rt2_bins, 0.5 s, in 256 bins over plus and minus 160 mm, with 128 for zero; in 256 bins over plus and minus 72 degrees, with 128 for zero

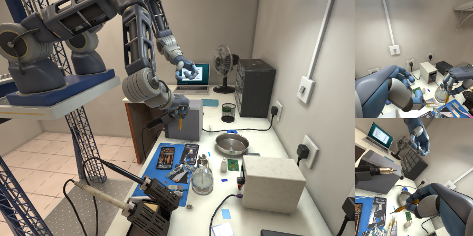R 693 -101 250, 0 30 -95, 63 74 23, 0, tips 14 36 103, 20 46 105, 3 48 105, -9 32 49. L 698 34 343, 0 -71 -71, -100 0 0, 14, tips 14 -21 91, 14 -58 92, 5 -36 62, -9 -34 55. Camera 813 -630 516, -21 87 -45, 98 20 -6

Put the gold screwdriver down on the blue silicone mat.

0 127 124 134 155 162 71 255 128 128 128 128 128 128 128 128 128 128 128 128 127 108 114 128 128 128 210 128 128 128 128 128 128 128 128 128 128 128 128
